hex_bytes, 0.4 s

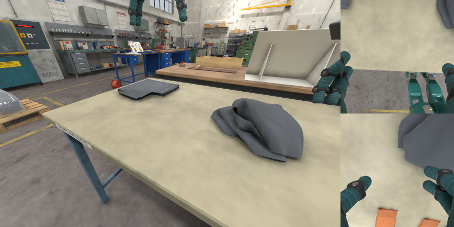R 316 97 193, -1 100 0, 26 0 96, 75, tips 0 -47 146, 12 46 146, -12 46 146. L -35 -59 396, 0 100 0, 87 0 -50, 126, tips 0 75 145, 12 -74 147, -12 -74 147. Base. Head 30 30. Camera 265, 0 50 87, 100 0 0

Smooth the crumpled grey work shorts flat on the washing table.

7BB96494E8057FBAD1683800800800800800800800800800800800800800800800000800800800800800800800800800800800800800800
